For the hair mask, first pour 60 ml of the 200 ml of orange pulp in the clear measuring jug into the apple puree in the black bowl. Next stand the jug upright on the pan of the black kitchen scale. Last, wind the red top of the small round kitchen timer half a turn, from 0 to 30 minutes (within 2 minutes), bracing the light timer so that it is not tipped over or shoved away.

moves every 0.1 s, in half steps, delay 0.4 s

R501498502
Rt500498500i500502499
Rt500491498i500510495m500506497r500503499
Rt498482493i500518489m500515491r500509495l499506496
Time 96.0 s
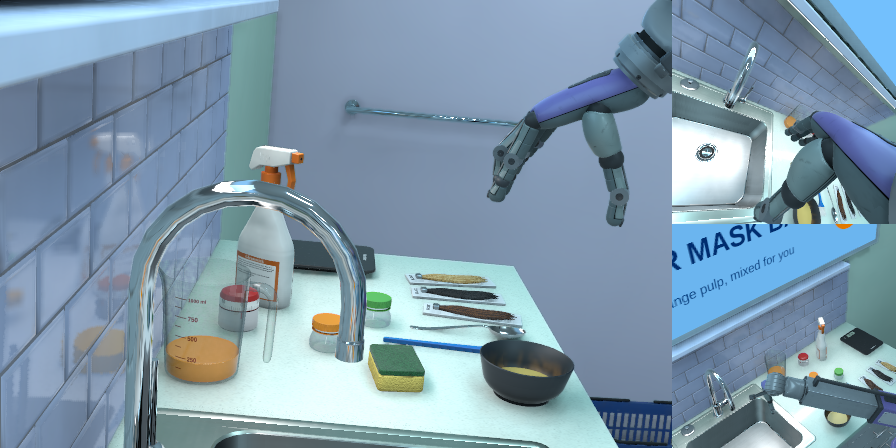C515 R556546463500600500410500543093t515490622i521603619m504605623r487605619l472601598e598505473

Rt500478488i500522484m500523485r500521487l499511492
Rt502481485m500521483r500520485l498517485
Rt500490490i500507492m500512488r500515488l498515484
Rt500496495i500504495m500505494r500506494
Rt499499497r500505495
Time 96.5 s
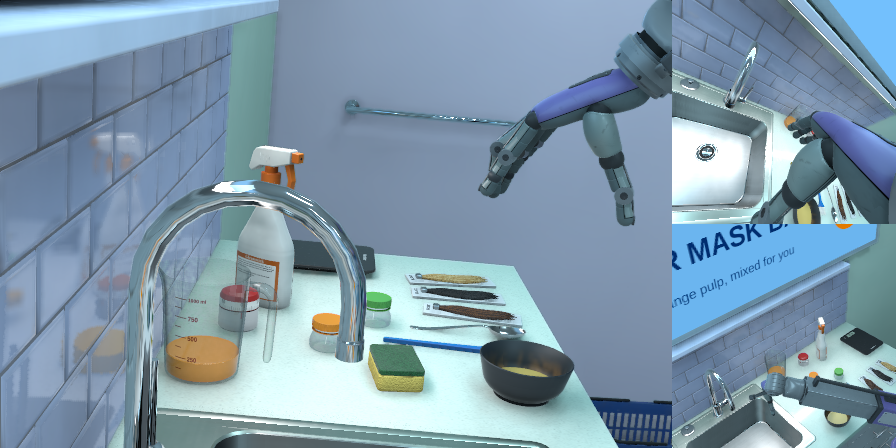C515 R556546463500600500410500543093t514477618i521617612m504615617r487611617l471605596e598505473

Ri500500499r500501498
R494504512497504502500t500501500i500499501
R487514525495508506500t500504503i500497502m500499501r500497503l500499502
R473528546490514513500t500501501i500500501r500498502l501498502
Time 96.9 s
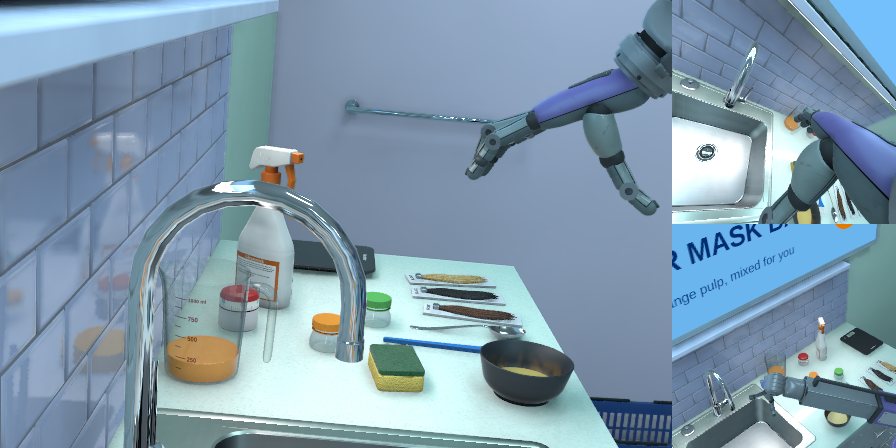C515 R556546463500600500410500543093t515463607i521629601m504631603r487630603l469622580e598505473

R461542563487520520500t500504503i500497504m500495505r500495504l501497504
R452550578484526522500t500505503i500494506m500492507r500494505l501497504
R448554583484528525500i500494505m500490509r500494505
R448554586482528526500t500505505i500493505m500489508r500493506l501496505
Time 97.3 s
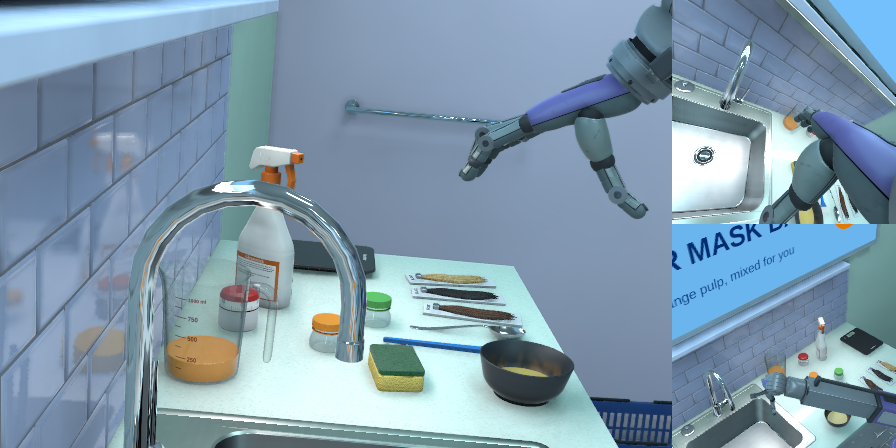C515 R554548466497600498412498547093t515465607i521628601m504631603r487630602l469622580e597507475

R449554585482528526500t500509506i500493505m500495504l501495505
R448556583482528526500t500511507i500491506m500495504r500493505l501493507
R448556583482528526500t500512506i500490506m500495503r500494504l501492507
R448556583482528526500i500489507m500492505r500492505l501491507
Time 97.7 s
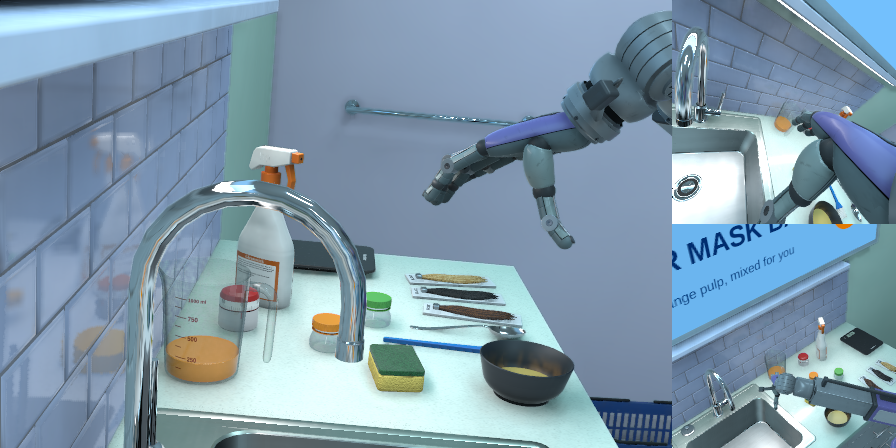C515 R544558480481598489422491562093t515470610i521622607m504622612r487623608l470618584e595518487

R448556583481528525500i500490506m500491505r500491506l501490507
R448556583483530523500t500502501i500491505m500490505r500489505l500491506
R450556582484528525500t500502501i500496502m500489503r500489503l500492505
R448556583482528526500t500505503i500495502m500489502r500489501l500493504
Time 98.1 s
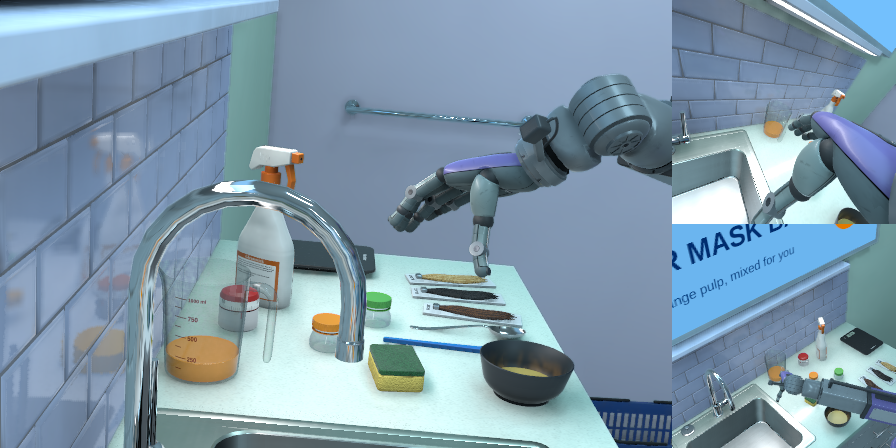C515 R532569496461591483437488576093t515482618i521611614m504615617r488615614l471610593e591533500

R448556583482528526500t500508502i500494502m500493501r500490500l500494503
R447556582483528523500t500510501i500491502m500493500r500490500l500494503
R447558582483528523500t500510500i500490502r500496500
R449554578483528523500t500508500i500490502m500493500r500496500l500497501
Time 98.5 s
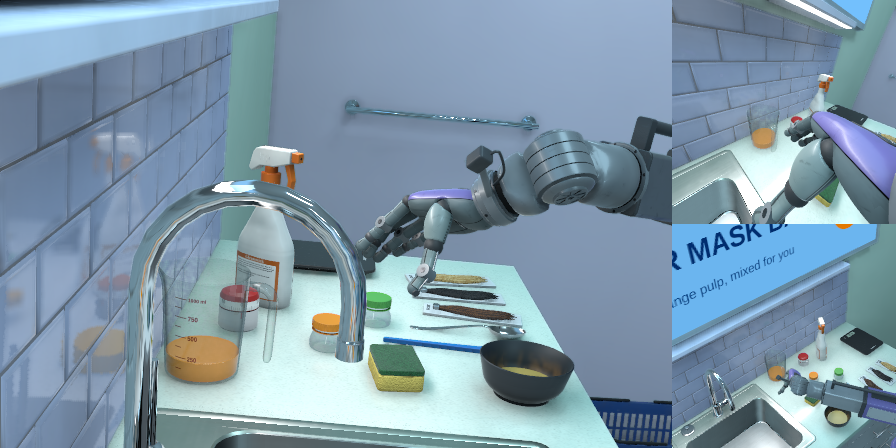C515 R521581512443580481455489588093t515487620i521602620m504602623r488602620l472598600e586547512

R452550572484526522500t500509500i500492501r500496500l501496501
R464540558488520517500t500510500m500495500
R476526541491514512500t500509500i500497500m500495500r500496500l500499500
R490514523t500502500m500495500r500496500l500498501
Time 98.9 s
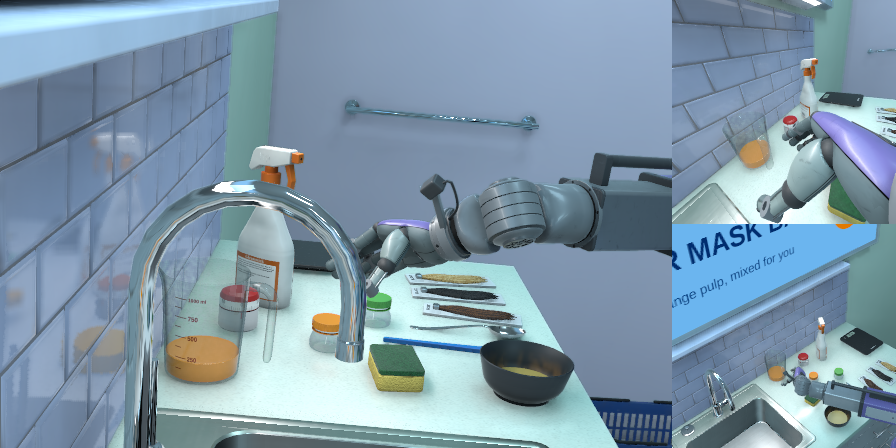C515 R511590527430569484471493596081t515497622i521593622m504594623r488592620l472592603e579561522

R497504510t500501500l500498501
Rt500502500
Rt500504500i500497500m500498500l500499500
Rt500510499i500494500m500496499l500499500
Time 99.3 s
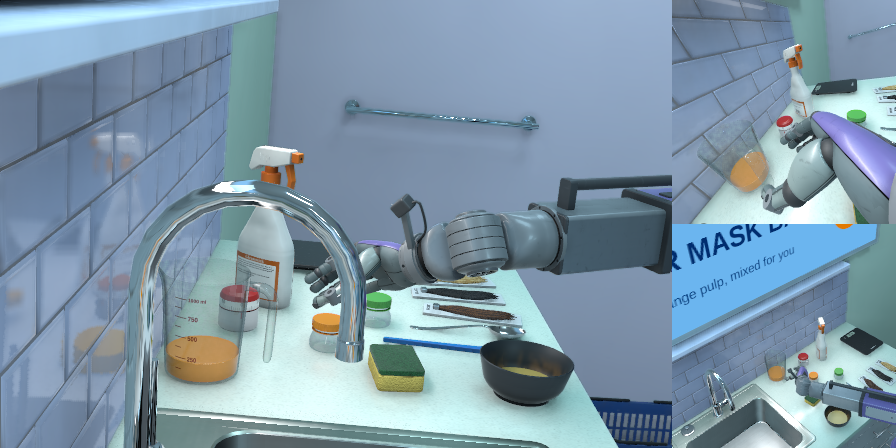C515 R502599539419558489486500599062t515509622i521585623m504587623r488587620l472589604e572571528

Rt500500499i500499500m500499500
Rt500498500i500503500m500501500
R502496503
hold
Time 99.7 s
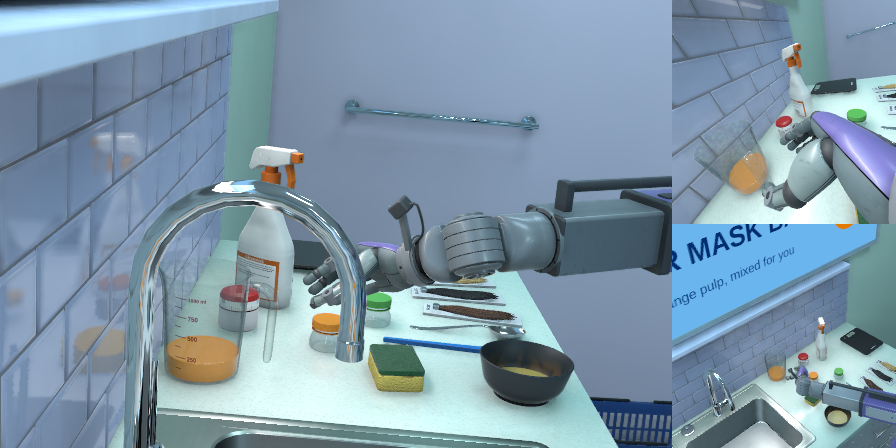C515 R502599540419558489487500599057t515511622i521583623m504584623r488585620l472586605e571572529

hold
hold
R489504499498502501500t500501500i500499500m500499500r500499500l500505499
R476510496t500505500i500498500r500497500l500502500
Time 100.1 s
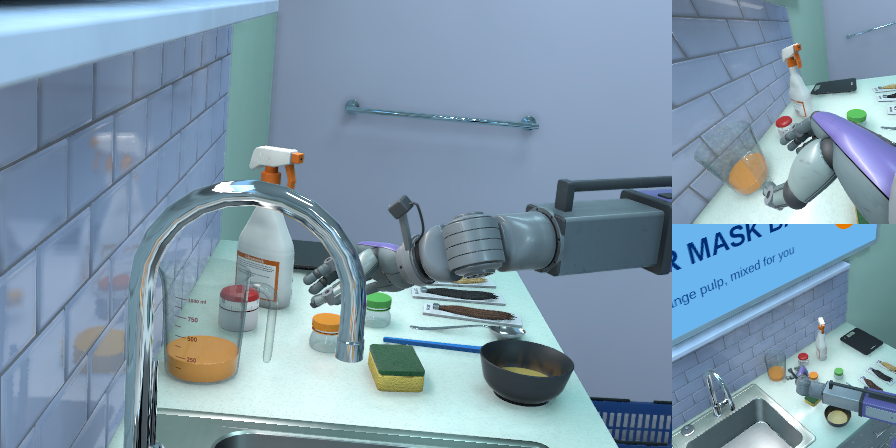C515 R502599540419558489487500599058t515511622i521584623m504584623r488585620l472586605e571572529

R464516495t500501500i500499500r500499500l500504499
R461518495t500504500i500496500m500496500r500497500l500499500
R464514495t500504499i500497500m500498500r500497500l500496501
R469510496t501513498i500493500m500496499r500496500l500492502
R476508498t500499500i500499500m500498500r500498500l500501500
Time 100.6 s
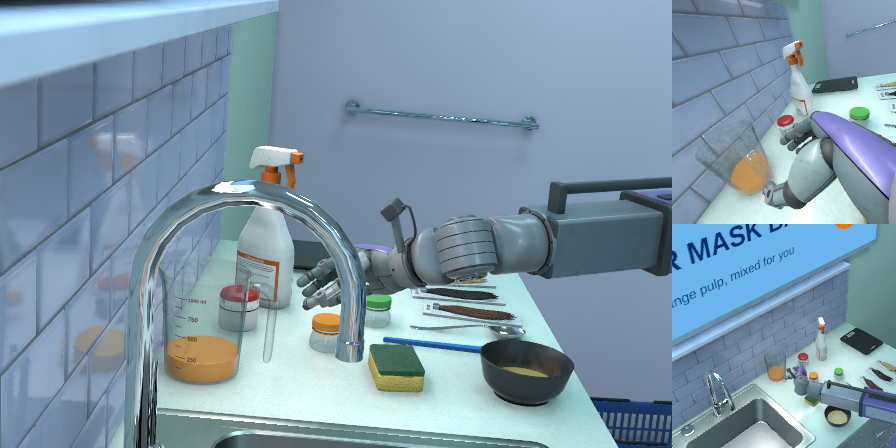C515 R500600539419557490488501599056t515512622i521584623m504584623r488584620l472589604e569573528

R482506499t500498501m499500500r500498500l500501500
R490502500t500503500i500495500m500497500l500498501
Rt500497500i500499500m500499500l500501500
Rt500499500i500499500l500498500
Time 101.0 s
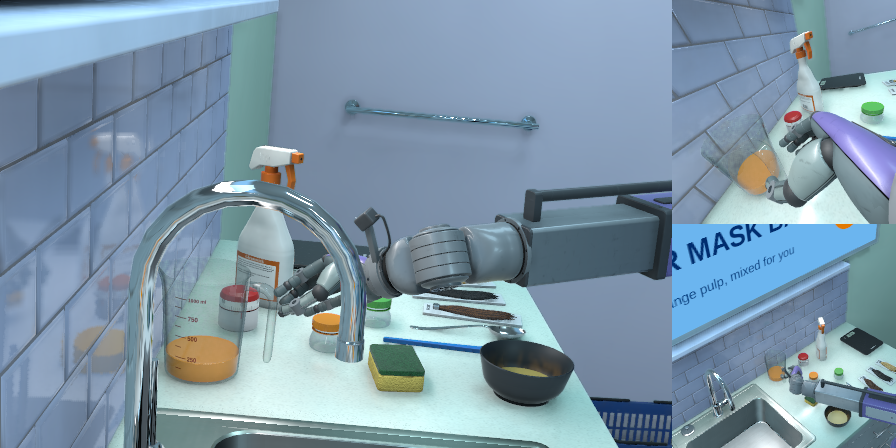C515 R491604538419558490488501599043t516521621i521578623m504580622r488580620l472584606e561576527

Ri500502500l500496501
hold
R502498499t500501500i500497500m500497500r500496500l500501500
R500500497500502500500t500499500i500499500m500501500l501500500
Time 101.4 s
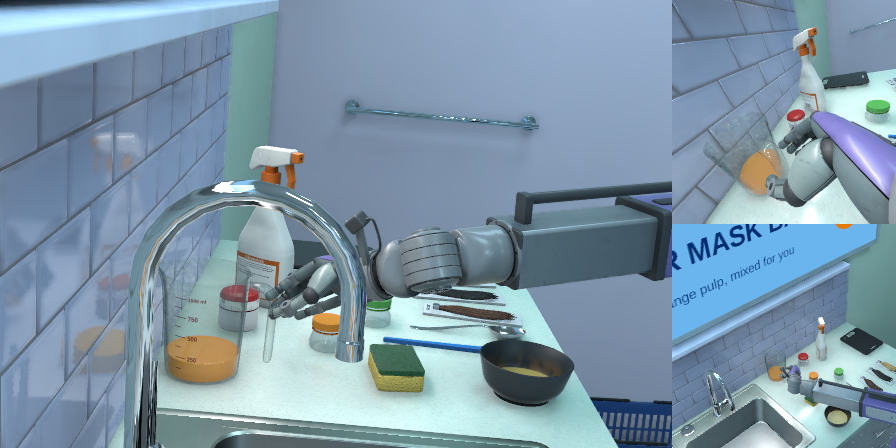C515 R489605538419557490488501599043t515519622i521576623m504578623r488579620l472585606e559577526

R500500497t500506499i500496500m500498500r500494500l501496501
Rt500501500r500498500l500499500
Rt500504500i500494500m500495500r500496500l500497501
Rt500503500i500494500r500494500l500495501
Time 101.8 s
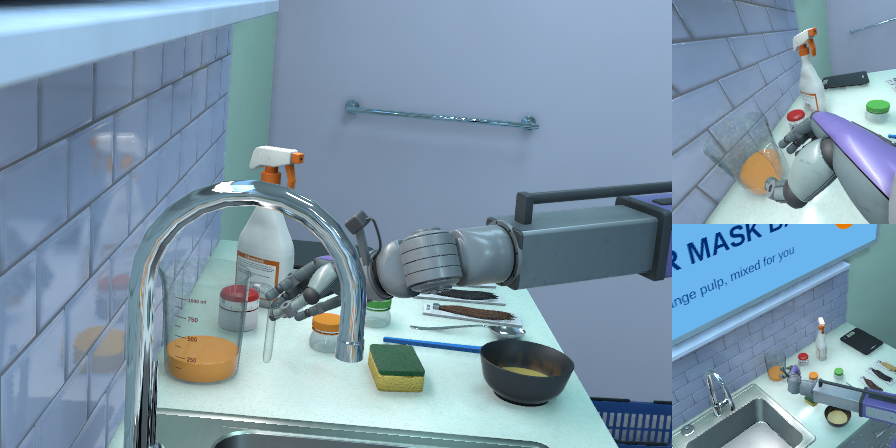C515 R489605538419557490488501599044t515517622i521576623m504577623r488577620l472583606e559577526

R501498502t500504500i500494500m500496500l500495501
Rt500504500i500494500m500496500r500494500l500495501
Rt500504500i500494499m500496500r500494500l500495500
Rt500504500i500494499m500496500r500494500
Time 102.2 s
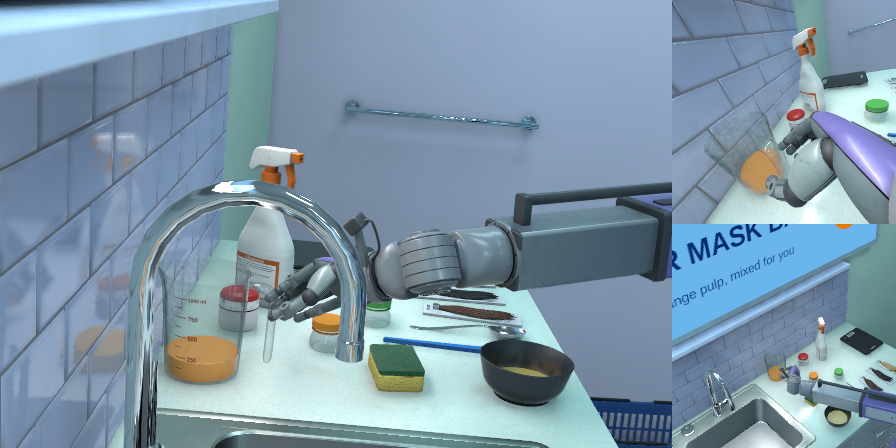C515 R489605537419558490488501599039t515520622i521572623m504575623r488573620l472580607e558577525

Rt500504500i500495499m500496500r500494500l500496500
Rt500504500i500498500m500496500r500494500l500494500
Rt500504500i500499500m500496500r500494500l500494500
Rt499500500i500503500m500496500r500494500l500495500
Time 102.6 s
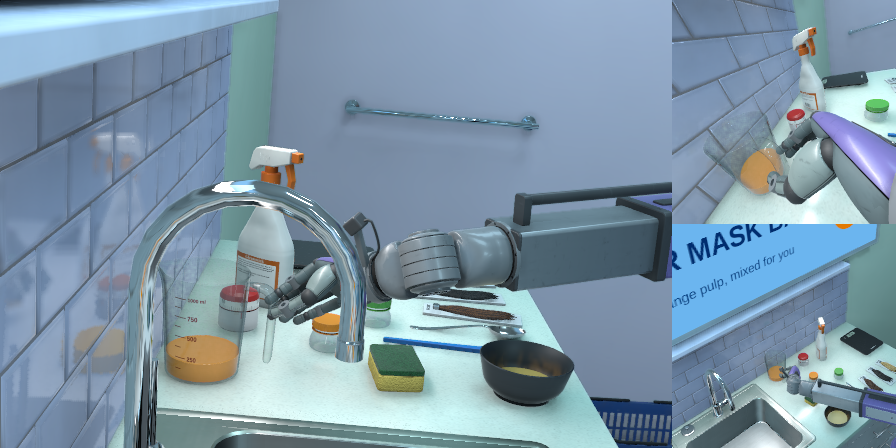C515 R489605537419558490488501599027t515525622i521564623m504569623r488564620l472572608e558577525

Rm500496500r500494500l500495500
Rt500499500m500496500l500496500
Ri500503500m500495500l500496500
Ri500503501m500495500l500496500
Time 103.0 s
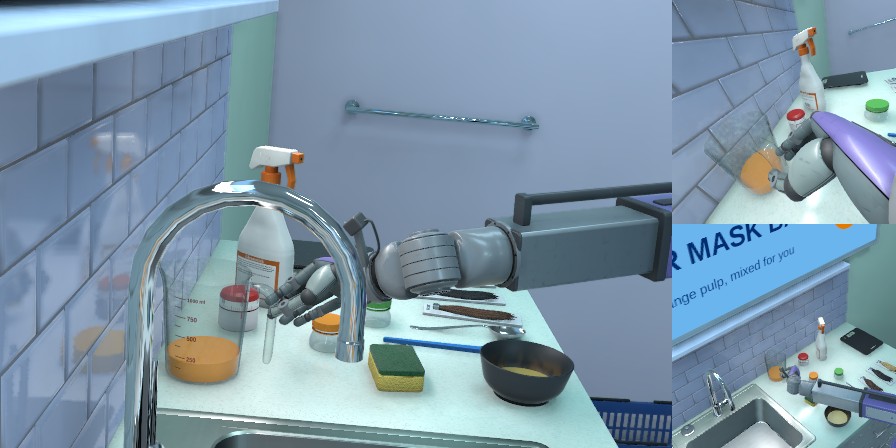C515 R489605537419558490488501599020t515528622i521562623m504565623r488558620l472566608e558577525

Rt501509498i500499500m500499499r500507500l501500500
Rt501515496i500495499m500499499
Rt501512497i500496499m500500499
Ri500497499m500495498r500501500l500499500
